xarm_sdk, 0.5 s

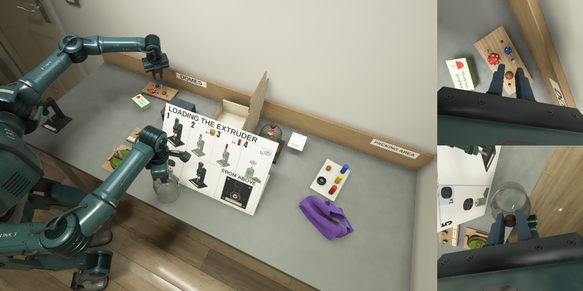R 543 -42 156, -2 1 -100, 0 -100 -1, 20. L 517 555 106, -7 25 -97, 97 25 -1, 20. Base. Camera 658 -515 939, 9 59 -80, 99 -14 0
right.set_servo_cartesian([543.1, -41.5, 156.4, -179.3, 1.0, 0.0])
right.set_gripper_position(155)
left.set_servo_cartesian([517.5, 555.3, 106.1, -179.6, -14.8, 104.4])
left.set_gripper_position(157)
base.move(0.0, 0.0, 0.0)

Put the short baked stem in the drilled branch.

right.set_servo_cartesian([542.9, -41.5, 156.9, -179.3, 1.1, 0.0])
right.set_gripper_position(0)
left.set_servo_cartesian([524.4, 565.9, 82.4, -180.2, -14.6, 103.5])
base.move(-0.1, 0.2, 0.0)
